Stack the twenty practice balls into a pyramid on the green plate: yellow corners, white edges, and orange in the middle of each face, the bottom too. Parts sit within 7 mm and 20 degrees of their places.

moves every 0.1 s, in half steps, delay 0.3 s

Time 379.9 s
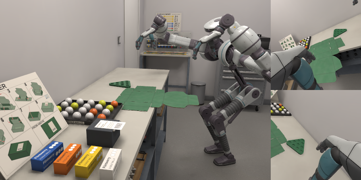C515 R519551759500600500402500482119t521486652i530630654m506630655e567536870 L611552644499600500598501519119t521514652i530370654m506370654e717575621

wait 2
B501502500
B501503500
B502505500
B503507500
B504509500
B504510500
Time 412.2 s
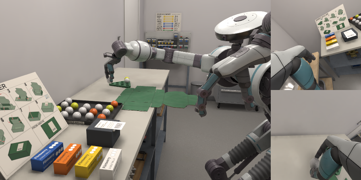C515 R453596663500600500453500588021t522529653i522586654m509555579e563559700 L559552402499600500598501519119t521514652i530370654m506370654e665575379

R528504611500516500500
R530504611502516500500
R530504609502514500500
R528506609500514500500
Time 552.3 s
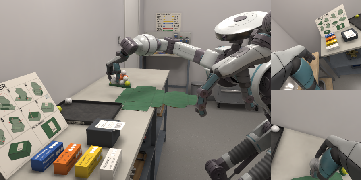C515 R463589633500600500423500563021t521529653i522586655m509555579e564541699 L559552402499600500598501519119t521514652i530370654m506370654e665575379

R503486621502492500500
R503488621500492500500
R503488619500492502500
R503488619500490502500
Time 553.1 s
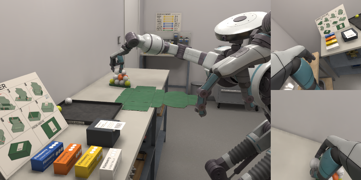C515 R464584682500600500415500553021t521529653i522586655m509555579e590554714 L559552402499600500598501519119t521514652i530370654m506370654e665575379

R503500597502492502500
R503506575500494500500
R501506548500496500500
hold
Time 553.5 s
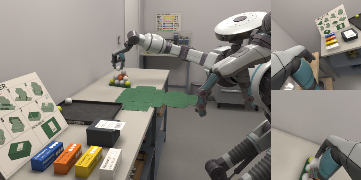C515 R465582705500600500412500548021t521529653i522586655m509555579e597558716 L559552402499600500598501519119t521514652i530370654m506370654e665575379

hold
R498500498502500502500
hold
hold
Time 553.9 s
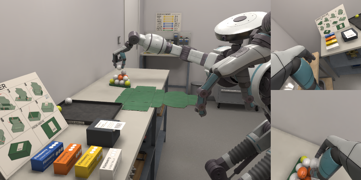C515 R466583717500600500411501545021t521529653i522586655m509555579e600558717 L559552402499600500598501519119t521514652i530370654m506370654e665575379

R498522500500498500500
R494544497498498498500t501508499i501492499m500501499
R494552499t500503500i500497500m500500499
R498540500t500499500i500501500m500499500
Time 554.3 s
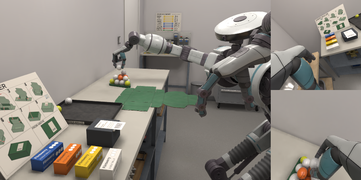C515 R465583716499600500411499545021t521529653i522586655m509555579e600559717 L559552402499600500598501519119t521514652i530370654m506370654e665575379

R502528500m500499501
R502516500t500499500
R502508500t500499500i500501500
Rt500497500i499504500
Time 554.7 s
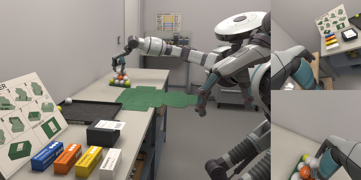C515 R465592716501600500410501544023t521528654i522587655m509555579e600559717 L559553402499600500598501519119t521514652i530370654m506370654e665575379

Rt500495500i499506500m500500505
R500498500i499505500m500500507
R498488498i500502500m500500508
R495478491m500500507
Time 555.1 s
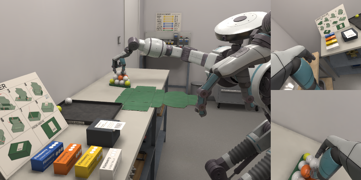C515 R465594716500600500410501544025t521527654i522590655m509555580e601560717 L559552402499600500598501519119t521514652i530370654m506370654e665575379

R481480464502494500500i500499500m500500506
R466490433502488500500
R453500407504482500500
R447502399506478501500e447480483
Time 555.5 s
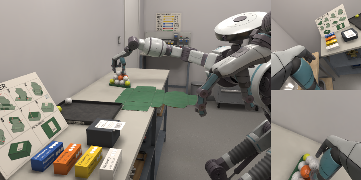C515 R465592716500600500410500544031t521523654i521594655m509554589e601559717 L559552402499600500598501519119t521514652i530370654m506370654e665575379

R446502394506476501500e444476481 Le502500500
R448502395506474501500e442478476
R447504397506474501500e440482474
R448504395506474503500e438484472
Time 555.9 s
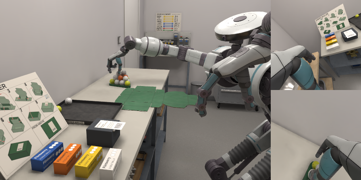C515 R456591700500600502406499534031t521523654i521593655m509554592e592557715 L559553402499600500598501519119t521514652i530370654m506370654e665575379

R448504395506476503500e435482468
R448506395506476501500e437484466
R445504396504474502500e433484462
R447506397504474502500e432482457
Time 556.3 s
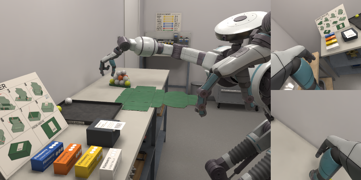C515 R445592679499600507401498516031t521523654i521593655m509554592e579552709 L559552402499600500598501519119t521514652i530370654m506370654e665575379

R447506397506474503500
R448506395506476501500
R448508395506476501500
R448508395504474502500e433488443
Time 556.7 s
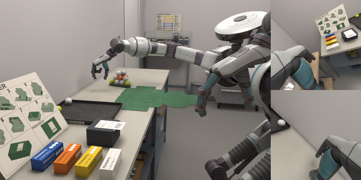C515 R434593658497599510400497499031t521523654i521593655m509554592e566549702 L559553402499600500598501519119t521514652i530370654m506370654e665575379

R447508397504474502500e437486442
R447510399506474503500
R447512397506474503500
R448514395506476503500
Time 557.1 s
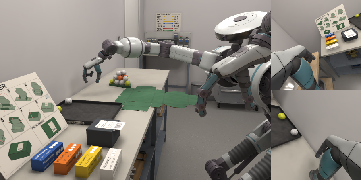C515 R423594637495599514402497481031t521523654i521593655m509554592e552547691 L559553402499600500598501519119t521514652i530370654m506370654e665575379

R447514397506476503500e437500424
R449516397506474503500e439500420
R451520403506474503500e447506423
R454522409506476503500e453514425
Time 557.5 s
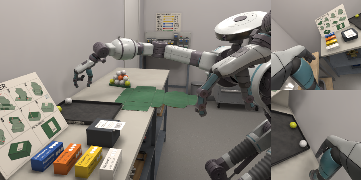C515 R412597616491598517407498464031t521523654i521593655m509554592e538546677 L559552402499600500598501519119t521514652i530370654m506370654e665575379

R464528432504478502500e465516442
R476526454504480502500
R490520479
hold
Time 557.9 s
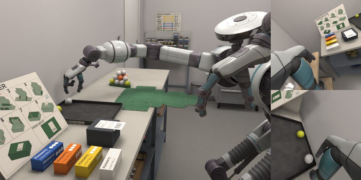C515 R402600596488597519415500448031t521523654i521593655m509554592e527547661 L560553401499600500598501519119t521514652i530370654m506370654e665575379

hold
hold
hold
R495522508
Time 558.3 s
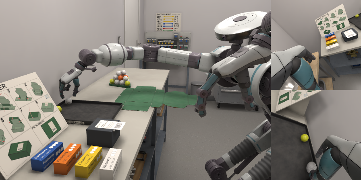C515 R399604590485597520420500440031t521523654i521593655m509554592e524549655 L559553402499600500598501519119t521514652i530370654m506370654e665575379

R493540515
R492546517
R493528509500498500500t500502500i500497500
R498518504t500506500i501493500
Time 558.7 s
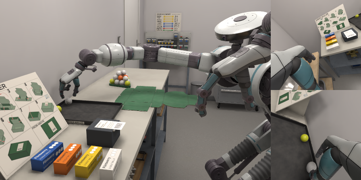C515 R399605590485597520420500440031t521523654i521593655m509554592e524549655 L560552401499600500598501519119t521514652i530370654m506370654e665575379

R500510500t500509500i501490500
R500506500t500511500i501493500
Rt500501500i500498500
Rt501503499i501494499
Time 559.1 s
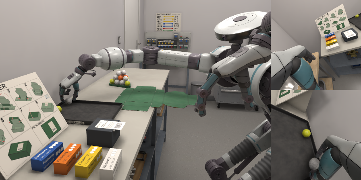C515 R398612593485597520420500440028t521525654i522590655m509554592e523553656 L559552402499600500598501519119t521514652i530370654m506370654e665575379

R500500500t502507498i502490498m500500496
R500488502t502511497i502488497
R503472506m500500496
R517458528498502500500t501513498i501488498m500500496e515474528
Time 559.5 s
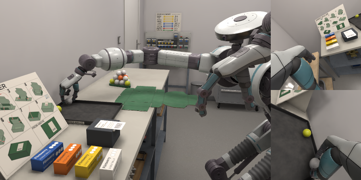C515 R398613593485597520420500440023t521528654i522587655m509554592e523554656 L560552402499600500598501519119t521514652i530370654m506370654e665575379

R533452551498502498500i501488498m500500496
R549454579496502498500m500500496
R558460592494502497500t501512498m500500496
R561468600494504495500
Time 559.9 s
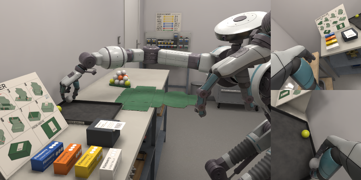C515 R399608594485597519420500440022t522528653i523585655m509554587e525551658 L559553401499600500598501519119t521514652i530370654m506370654e665575379

R561470598494504495500m500500496e565494580 Le500496500
R561474598494502495500e565494576
R563476598494502495500
R563478600495504493500m500501499
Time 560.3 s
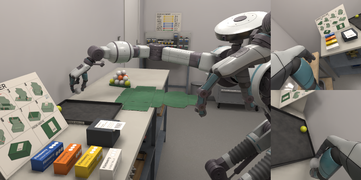C515 R410600612487598517419499442021t522528653i522586655m509554582e536549674 L559552402499600500598501519119t521514652i530370654m506370654e665575379

R563478600495504493500
R563480600
R563482600496502496500e573506557
R563482600494504495500e572506549
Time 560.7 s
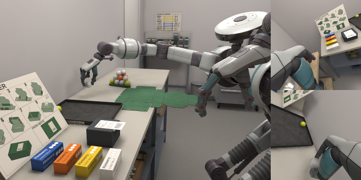C515 R422595631489598514418499443022t522528653i522586655m509555579e550549689 L560553402499600501598501519119t521514652i530370654m506370654e665575379

R563482600495504493500e572508545
R563484600495504493500e570510541
R561482600494502495500
R563484600494502495500
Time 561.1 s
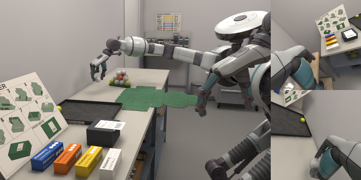C515 R435591651491599511416499445022t522528653i522586655m509555579e565551701 L559552402499600500598501519119t521514652i530370654m506370654e665574379

R563484600496504496500
R563484600496504496500
R561484600494504495500
R561486600494504495500
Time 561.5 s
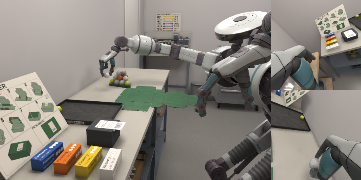C515 R448588670494600507415499447022t522528653i522586655m509555579e579554709 L559553402499600500598501519119t521514652i530370654m506370654e665575379

R561488600496504496500
R561490596496502496500
R556492590494502495500
R546496571496502496500
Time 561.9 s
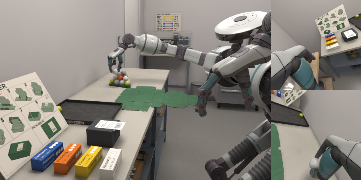C515 R461585690497600504414499449022t522528653i522586655m509555579e592556715 L559552402499600500598501519119t521514652i530370654m506370654e665575379

R531498553496502496500
R517500528
hold
hold
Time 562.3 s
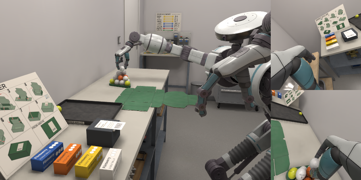C515 R472583708499600500413499451022t522528653i522586655m509555579e602559718 L560552402499600500598501519119t521514652i530370654m506370654e665575379

hold
hold
R502524498502502498500
R504546496t500509498i502490498
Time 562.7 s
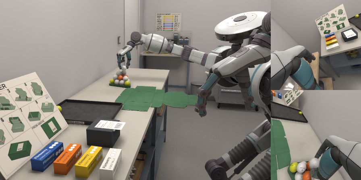C515 R475583712500600499413500451022t522528653i522586655m509555579e603559718 L559552402499600500598501519119t521514652i530370654m506370654e665575379

R504554498t500503499i501497499
R500540500t500499500i500501500
R500528502
R498516502t500499500i499501500
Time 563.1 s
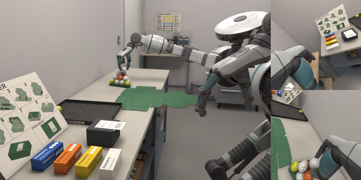C515 R475588711501600500412501452022t522528653i523586655m509555579e604559718 L559553402499600500598501519119t521514652i530370654m506370654e665575379

R500508502
Rt500497500i499503500
Rt500494500i499508499m500499504
R500498500t500496500m500499508
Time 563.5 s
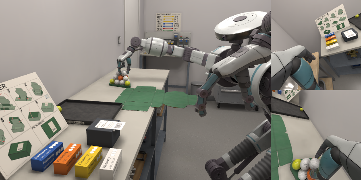C515 R475594711501600501412501452025t521527653i522587655m509555579e605560718 L559552402499600500598501519119t521514652i530370654m506370654e665575379

R500486500t500499500i500503500m500498509
R496470496i500499500m500500508
R486456475500500502500m500500506
R473450447502500502500
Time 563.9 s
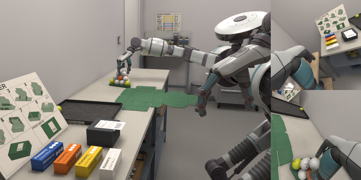C515 R475595711501600500412501452032t521522653i521594655m509554583e605560718 L559552402499600500598501519119t521514652i530370654m506370654e665575379

R459458420504498502500
R451472403
R447486397504496502500m500501501
R446492394504496502500e446482481 Le498500500
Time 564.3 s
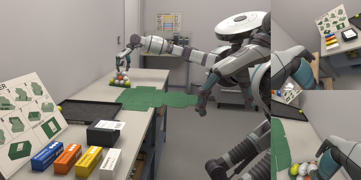C515 R472587707500600501412500452031t521523653i521593655m509554592e602559718 L560552402499600500598501519119t521514652i530370654m506370654e665575379

R446496394504496502500e444480477
R446496394504498504500e442478476
R446504394504498504500
R446504394504498504500
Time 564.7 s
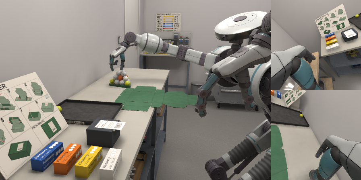C515 R462583687499600503413501450031t521523653i522593655m509554593e591556714 L559553402499600500598501519119t521514652i530370654m506370654e665574379

R446508394504498502500
R446508394504498502500
R446510394504496504500e434482460
R446510394504496504500e436482458
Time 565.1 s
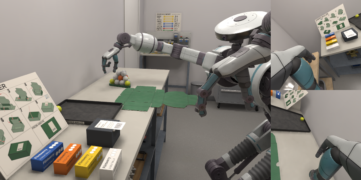C515 R451583666497600506414500449031t521523653i522593655m509555593e579552709 L560552402499600500598501519119t521514652i530370654m506370654e665575379

R448510395504498504500e434482454
R447512397504498504500e432486449
R447514397504498504500e429484443
R446514394504496504500
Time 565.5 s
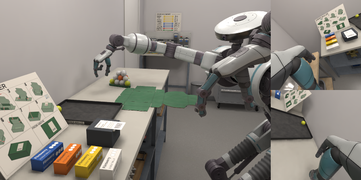C515 R439585645495599509415501447031t521523653i522593655m509555593e565549701 L559552402499600500598501519119t521514652i530370654m506370654e665575379

R446514394504496504500
R445516396504498504500
R447518397504498504500e434494430
R447518397504498504500e437492424
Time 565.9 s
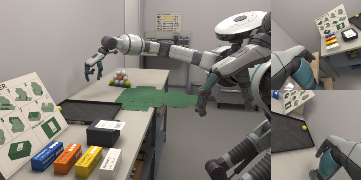C515 R428587624493599511416501446031t521523653i522593655m509555593e550546689 L559552402499600500598501519119t521514652i530370654m506370654e665575379

R448520395504498504500e437492418
R445522396504498504500e438498412
R445522396504496504500e440502408
R447524397504496504500e447504407
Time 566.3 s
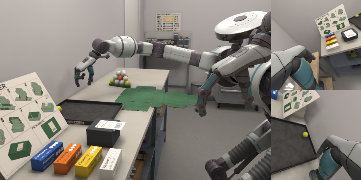C515 R417591603491599514417501444031t521523653i522593655m509555593e536545675 L559552402499600500598501519119t521514652i530370654m506370654e665575379

R447528399506498505500e447506399
R447526399506498505500e455506397
R449530403504498504500
R454536411504496504500
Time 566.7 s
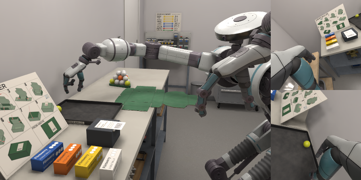C515 R407596582490598516418501443031t521523653i522593655m509555593e524545656 L559553402499600500598501519119t521514652i530370654m506370654e665575379

R464536432504498504500
R476532456504498504500
R488518481
hold
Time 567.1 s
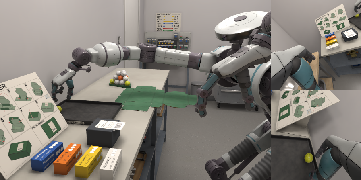C515 R396601562488597519419501441031t521523653i522593655m509555593e515548635 L559553401499600500598501519119t521514652i530370654m506370654e665575379

R500500502
hold
hold
R498516500500500502500
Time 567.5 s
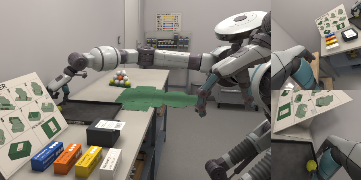C515 R393606556486597521420501441031t521523653i522593655m509555593e513550627 L559553402499600500598501519119t521514652i530370654m506370654e665575379

R498530502
R498534504498500502500e499512506
R495524506t500502500i500498500
R498516504t500505500i501495500
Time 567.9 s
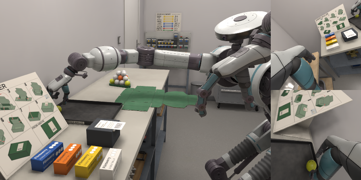C515 R393606556486597520420501441031t521523653i522593655m509555593e513551628 L559552401499600500598501519119t521514652i530370654m506370654e665575379

R500512502t500509500i501492500
Rt500511500i501490500
Rt500502500i500498500
Rt501504499i501495499m500500498
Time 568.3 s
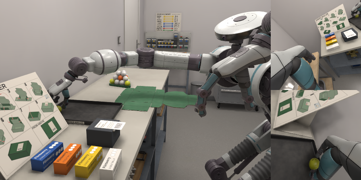C515 R392612557485597520420499441028t521525653i522591655m509555593e513553629 L559552402499600500598501519119t521514652i530370654m506370654e665575379

R498500500t501508498i501491498m500499496
R500488500t501509498
R503474506t501512498i501489498m500500496
R515458530500504500500m500500496
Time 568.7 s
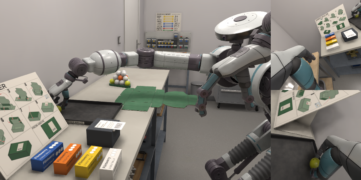C515 R392613557485597519420499441022t521529654i522588655m509555593e513553629 L560552402499600500598501519119t521514652i530370654m506370654e665575379

R529452559498508500500m500500496
R540454584496514500500i502488498m500500496e532464591
R547462599494518497500
R549466603494520497500m500500496
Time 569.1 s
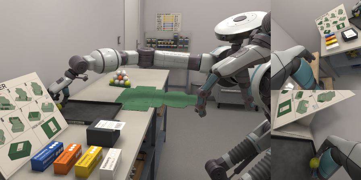C515 R393609559485597520419499441021t522530653i522587655m509554587e514551631 L559553401499600500598501519119t521514652i530370654m506370654e665575379

R550470605496520498500
R550474605496520498500m500500497e553486595
R550474605496520498500m500501498e554486589
R550474607494520497500e558490586
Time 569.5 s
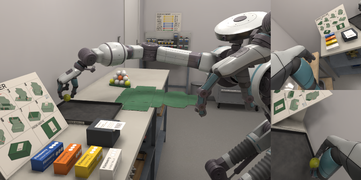C515 R402600578487597518413498451021t521530654i523587655m509554583e522546651 L559552402499600500598501519119t521514652i530370654m506370654e665575379

R552476605494520497500e562494584
R552478607494520497500e561498578
R550478605496520498500e565498574
R550478607496522498500e564500568
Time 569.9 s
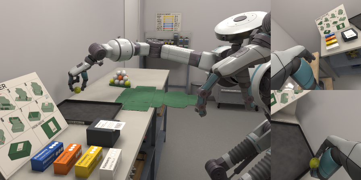C515 R412595598489598517407496463021t521530654i523587655m509555580e533544670 L559552402499600500598501519119t521514652i530370654m506370654e665575379

R550476605496522498500
R550480607496520498500
R550480607494520497500
R550480607494520497500
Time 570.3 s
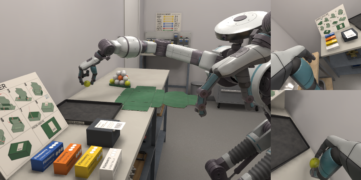C515 R423590619492599514403495477021t521530654i523587655m509555579e546543685 L559552402499600500598501519119t521514652i530370654m506370654e665575379

R552480607496520498500e570510551
R550480605496520498500e570506547
R550482605496520498500
R550482605496520500500
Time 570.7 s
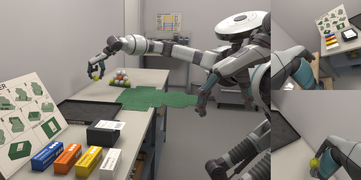C515 R434587641495599511400496491021t521530654i523587655m509555579e560546697 L559553402499600500598501519119t521514652i530370654m506370654e665575379

R552484607496520498500
R552484607496520498500
R550482605494520497500
R550484605496522500500
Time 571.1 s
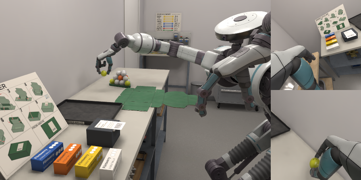C515 R444583662496600509400496505021t521530654i523587655m509555579e574549707 L559552401499600500598501519119t521514652i530370654m506370654e665575379

R550482607496522500500
R552484607496520498500
R550484605496520498500
R549488601496520498500
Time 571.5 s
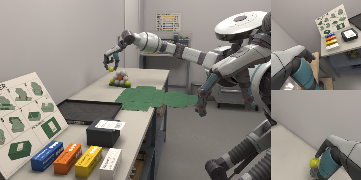C515 R455579683498600505402497520021t521530654i523587655m509555579e587553713 L559553402499600500598501519119t521514652i530370654m506370654e665575379

R545490595496520500500
R537494578496518500500
R527496559496516500500
R515500532
